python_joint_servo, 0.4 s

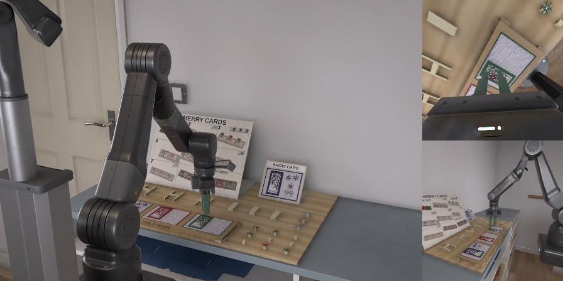R joints -5 40 96 0 45 59, 518 -24 65, -1 -1 -100, -81 -59 1, 22. Torso joints 486. Base. Camera -761 -711 756, 85 44 -30, 46 -89 -2
arm.servo_j([-0.092, 0.690, 1.669, -0.007, 0.786, 1.034])
arm.gripper.move(0.022)
torso.move(0.486)
base.move(0.000, 0.000, 0.000)

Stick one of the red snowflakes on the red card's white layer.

arm.servo_j([-0.279, 0.729, 1.646, 0.007, 0.768, 1.282])
arm.gripper.move(0.020)
